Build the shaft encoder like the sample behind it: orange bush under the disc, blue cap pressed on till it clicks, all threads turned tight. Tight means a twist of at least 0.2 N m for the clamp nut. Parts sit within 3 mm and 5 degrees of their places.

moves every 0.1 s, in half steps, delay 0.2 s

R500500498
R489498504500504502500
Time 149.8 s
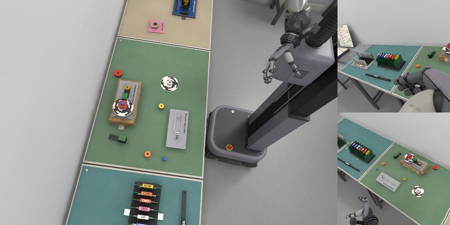C565 R614663365526542413404523483081t513490603i518589604m503590605r489590602e629631481

R452492522499514504500e496512518
R386484559498536510500e493530541
R308484617498562516500e489552567
R242494692502590519500e494574593
R205520774508616518500e500596609
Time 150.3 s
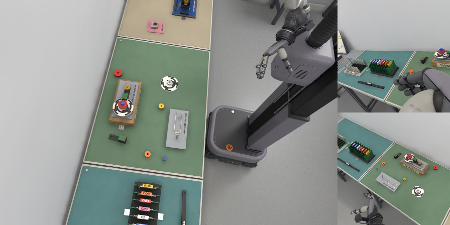C565 R599661372510542410402519498081t513490603i518589604m503590605r489590602e628635486

R211560847516634512500e514612614
R256600894523642505500e527618607
R328626902528636496500e539614593
R402632863529620490500e543598573
R459614786525594489500e538576551
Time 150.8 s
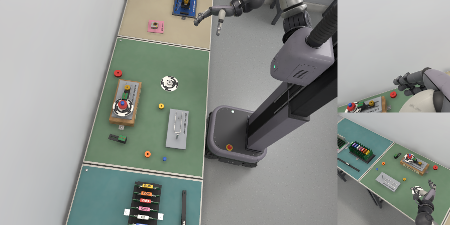C565 R545673437438548438432508573081t513490603i518589604m503590605r489590602e631656507

R490578684518562492500
R501542595512534494500
hold
hold
hold
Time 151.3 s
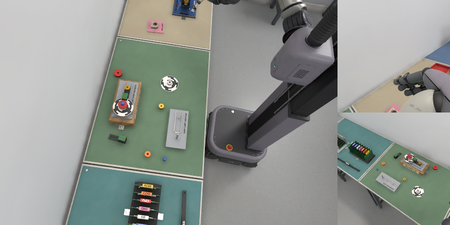C565 R539688476422557474469501595081t513490603i518589604m503590605r489590602e636665514

hold
hold
hold
hold
R501496494
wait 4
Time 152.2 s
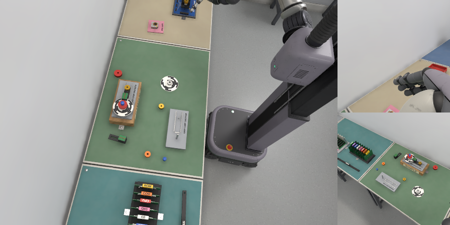C565 R539688476422558475470500595081t513490603i518589604m503590605r489590602e636665514

B501502502
B507509512
B515519527
B524530542
B530540554
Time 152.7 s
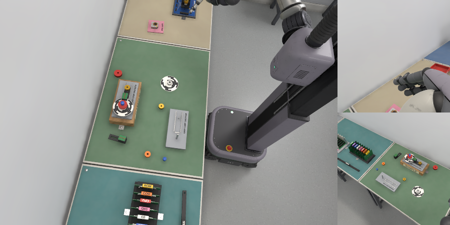C565 R534688469423557472466500594081t513490603i518589604m503590605r489590602e628665509

R492502493 B534546561
B535548565
B534547564
B531544559
B527537549
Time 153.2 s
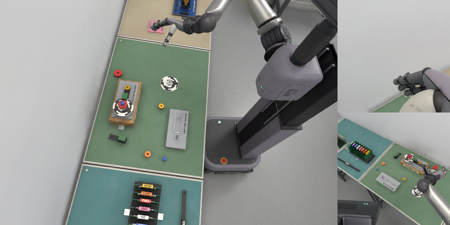C565 R502688414432558456446500584081t513490603i518589604m503590605r489590602e586665476

B520527537
B511515522
hold
R506496509499500502500
hold
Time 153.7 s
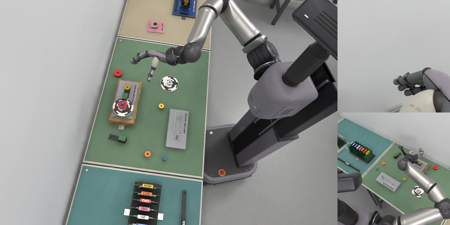C565 R491688382437558448436500577081t513490603i518589604m503590605r489590602e568665455

hold
hold
hold
hold
R503498499
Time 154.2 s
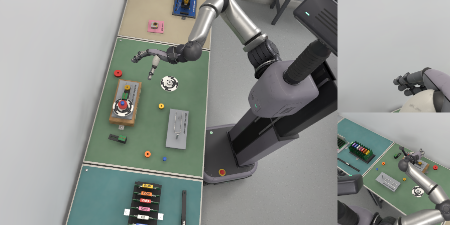C565 R492688384437557448436500577081t513490603i518589604m503590605r489590602e568665455

hold
hold
E495501
E474503
E442507
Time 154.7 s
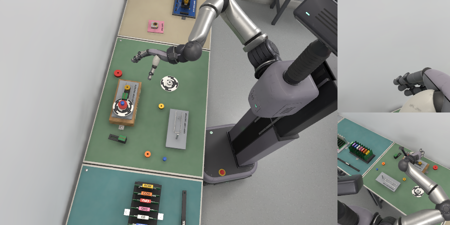C565 R492688384437557448436500577081t513490603i518589604m503590605r489590602e568665455

E412510
E395512
E399512
E423509
hold
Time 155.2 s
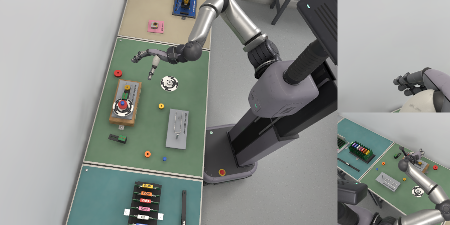C565 R492688384437557448436500577081t513490603i518589604m503590605r489590602e568665455

hold
hold
hold
hold
hold
hold
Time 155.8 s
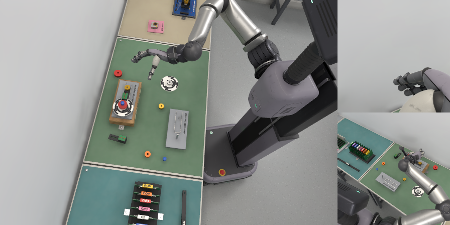C565 R492688384437557448436500577081t513490603i518589604m503590605r489590602e568665455

hold
Ri499500500m500490501r500495501
Ri497500500m500463490r500472499
Ri496500500m501451469r501448478
Ri496500500m502464462r502454460
Rm501484471r501475457
Rm501496488
Rm500498494
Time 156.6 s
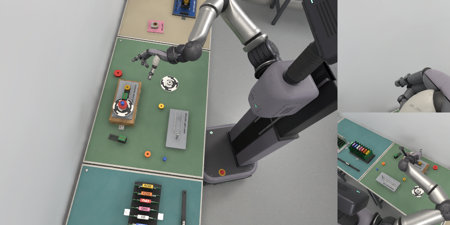C565 R492688384437557448436500577061t513490603i513588604m505538569r491534566e568665455

Rm500499496r500500497
R502504496500498500500t500507501i500492501
R502516488500496500500t500512501i500488501
R502534476500490500500t500513501i500488500
R503554460500484500500t500512500
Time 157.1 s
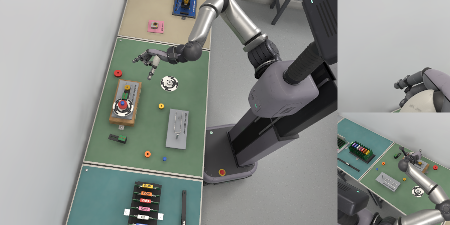C565 R492689383437557447436500577050t513496604i513580607m505536563r491534556e568665455

R505574446500476500500t500512500i500492499
R505592434500466500500t500504500i500497500
R507606426500458500500t501513499i501487499m500500498r500500498
R507612424500452500500t500503500i500496500m500501500r501500500
R507612422500450500500t500501500i500498500r500500501
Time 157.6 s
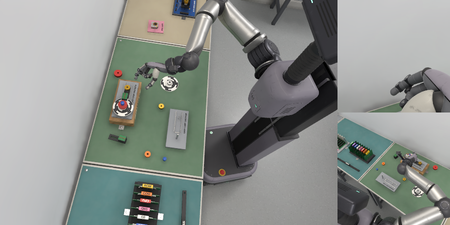C565 R493704373447557437424500565028t513511605i513567605m505536562r491534555e564669453

R505610424500448500500t499498500m500500501r500500501e470550477
R507608424500448500500e469554471
R505608424500448500500e469558469
R508608420500450500500
R508608412500450500500
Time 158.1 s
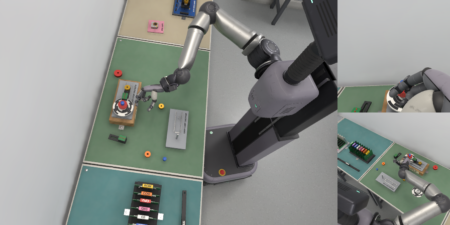C565 R494726358472557423406500535025t512513604i513565605m505537563r492534556e558679448

R508602404500454500500
R510590402500460500500
R510572404500468500500
R512556412500480500500
R509540426
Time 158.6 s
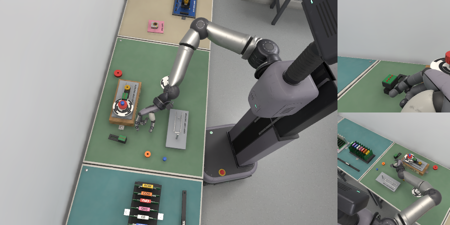C565 R496745339496557418400500505025t512513604i513565605m505537563r492534556e550690436

R509528444500496500500
R507516460
R504508478
hold
hold
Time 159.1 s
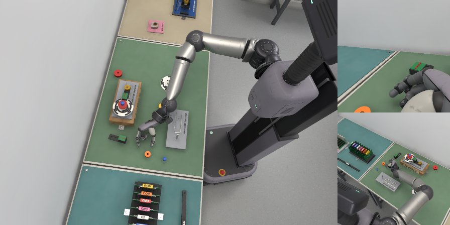C565 R497751328500557418400500500025t512513604i513565605m505537563r492534556e547695427

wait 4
R502500500
hold
hold
R502498500
hold
hold
R508502488
R516506476
R521510464
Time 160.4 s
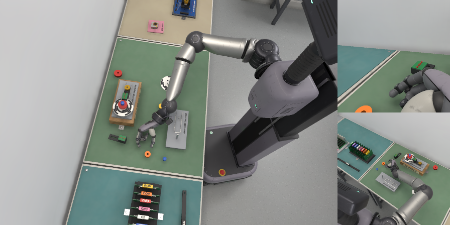C565 R497752328500557418400500500025t512513604i513565605m505537563r492534556e547696426

R517512458
R511514462
R507512470
R504508480
hold
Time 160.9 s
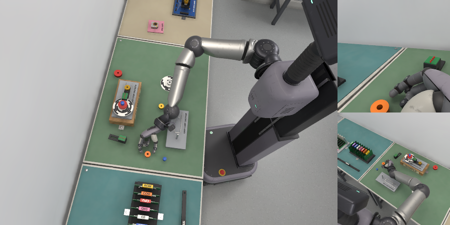C565 R500754322500557418400500500025t512513604i513565605m505537563r492534556e546698421

hold
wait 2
Rt500505500i499496500
hold
Rt500505500i500495500
Rt500504500i500495500
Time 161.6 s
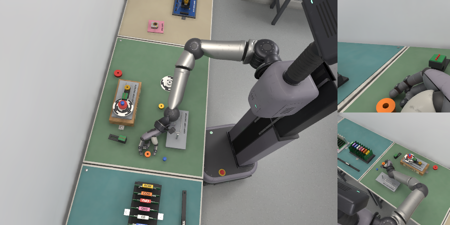C565 R500755320500557418400500500022t512515604i512563605m505536562r492534556e546699420

Rt500504500i500495500
Rt500504500i500495500
Rt500504500i500495500
Rt500504500i500495500
Rt500502499i500497499
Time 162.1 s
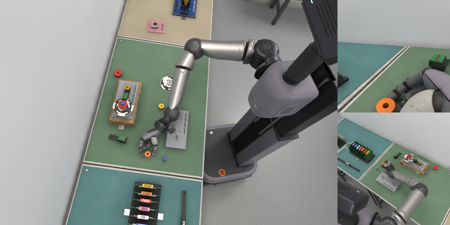C565 R500755320500557418400500500013t513521604i513557605m505536562r492534556e546699420

Rt501509498i502491497m500500498r500500498
Rt501515496i502485495m500500497
Rt501517495i502484495r500500497
R502490500m500500497
R502478500t502517495i503484495r500500498
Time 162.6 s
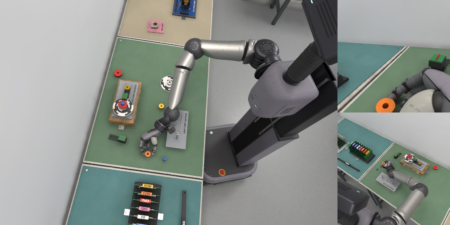C565 R500755320500557418400500500010t512522604i513554605m505537560r492534554e546699420

R506458502500498500500m500500497r500500498
R514438506500496500500r500500498e498452518
R526426512500494500500e501446530
R536422519502492500500m500500498r500500498e505442538
R546426525502490500500
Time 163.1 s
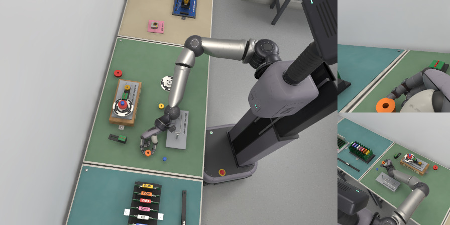C565 R501748321501557418400500499010t512523604i514554605m505537556r492534551e546692422

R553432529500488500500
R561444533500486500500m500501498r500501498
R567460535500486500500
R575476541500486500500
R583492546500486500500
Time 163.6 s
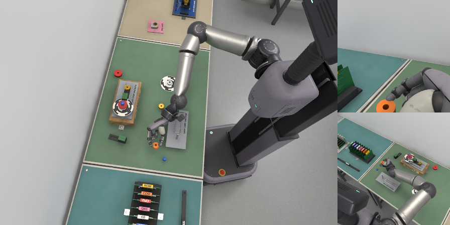C565 R511735327507558418400500492010t512523604i514554605m505537554r492534548e549682432

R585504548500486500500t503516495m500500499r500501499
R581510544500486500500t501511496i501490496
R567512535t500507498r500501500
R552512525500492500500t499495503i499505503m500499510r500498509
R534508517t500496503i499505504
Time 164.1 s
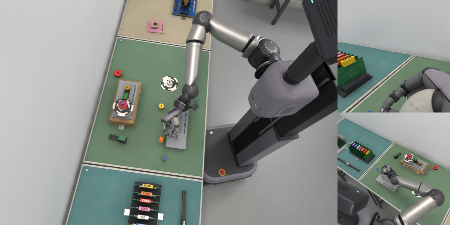C565 R526734336514557419401500483000t514534601i515543602m505538552r492536547e555683444

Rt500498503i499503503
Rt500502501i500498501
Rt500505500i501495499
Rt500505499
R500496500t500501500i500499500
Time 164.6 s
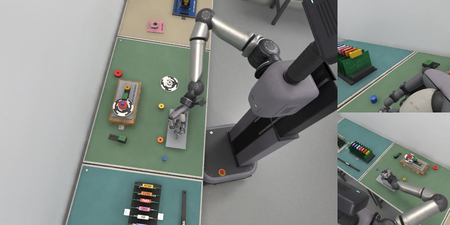C565 R532735339516557420402500481000t513532605i514546606m505537562r492533556e557684447

R500486504t500493500i499507501
R498478510t500484500i499516500
R492474514500498500500t500481500i499520500
R484480516502494500500t500485500
R474496512502486500500
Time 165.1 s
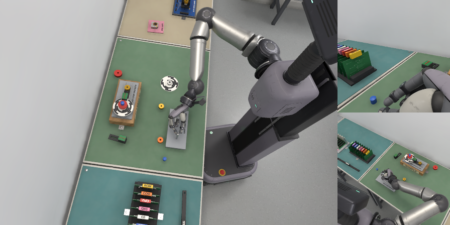C565 R531733340516557420402500481009t513524605i513554606m505537562r492534556e558682449

R468510505504478502500
R460524501506470502500
R458530497506464502500
R454534497508458504500
R456534497508456504500
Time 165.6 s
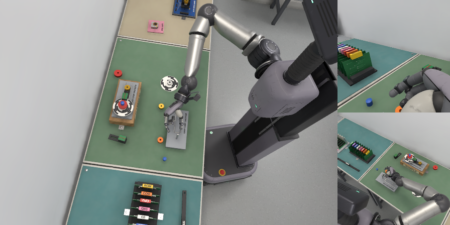C565 R526734342526559424405500468026t513513605i513566606m505537562r492534556e557678447

R454532499508454504500
R456532499508454504500
R454530499508452504500
R456530497506454506500
R456528497506458506500
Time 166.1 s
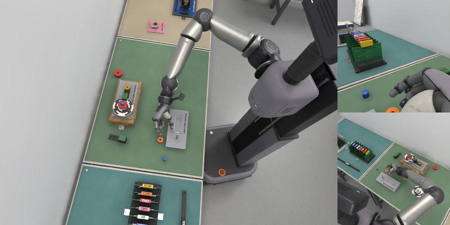C565 R517741342545564438419500441026t513513605i513566606m505537562r492534556e551678436

R458524497504462504500
R460518497504468504500
R466514497504474504500
R472510497502480504500
R480508498502486502500
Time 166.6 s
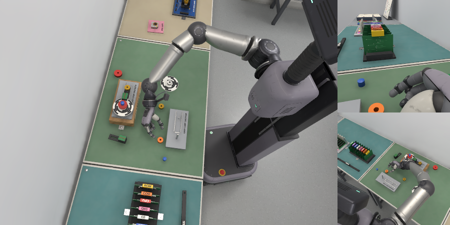C565 R509747342558567454438500421026t513513605i513566606m505537562r492534556e546684423

hold
hold
hold
R502498500
hold
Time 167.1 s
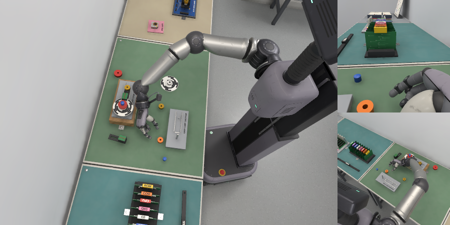C565 R505748342561568459445500417026t513513605i513566606m505537562r492534556e545687418

hold
R512508488
R524518478
R535526469
R539530469
R535526473
R528522479
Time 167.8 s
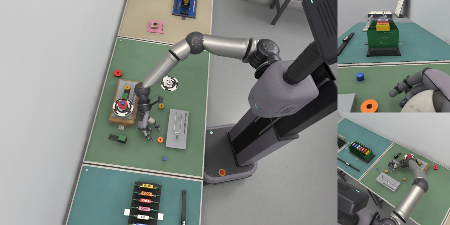C565 R509751340561568459444500417026t513513605i513566606m505537562r492534556e545688417

R520514486
hold
hold
hold
R502498498
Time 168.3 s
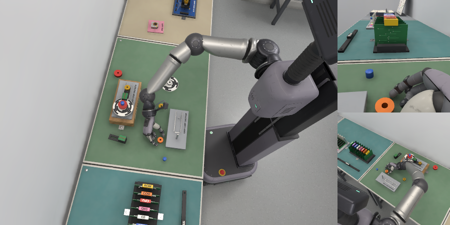C565 R513755336561568459444500417026t513513605i513566606m505537562r492534556e545689417

hold
Rt500505500i500495500
Rt500506500i500494500
Rt500506500i500493500
Rt500505500i500493500
Rt500505500i500493500
Rt500505500i500493500
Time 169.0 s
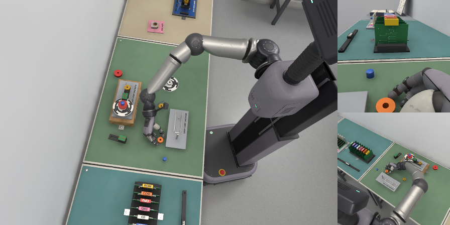C565 R513755336561568459444500417017t513519605i513559606m505537562r492534556e545689417

Rt500505500i501493500
Rt500506499i501492498m500500499r500500499
Rt501512496i502487495m500500497r500500498
Rt501518494i502482493r500500497
R502496498m500500497
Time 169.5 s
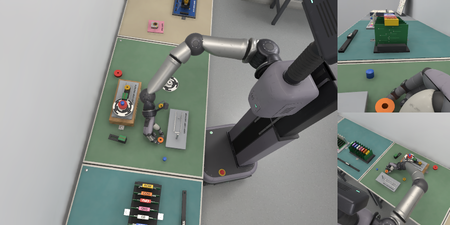C565 R513755336561568459444500417011t513521605i513553606m505537562r492534555e545689417

R502486498t502520494i503482494m500500497r500500498
R502470500t502519494r500500498
R506454500500506500500m500500497r500500498
R510440502500514500500
R516436502500526500500i503481493m500500498r500500498
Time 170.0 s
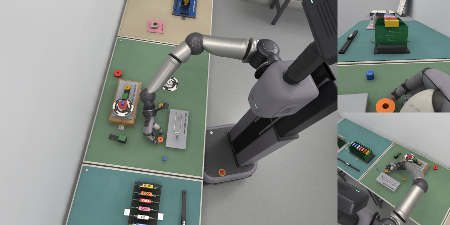C565 R513752336561568459444500417010t513522604i513553606m505537557r492534551e545686418

R520436502500536500500m500500498r500500498
R524440504500542500500
R528444505500546500500m500500498r500501498
R532448505500548500500
R536454505500548500500
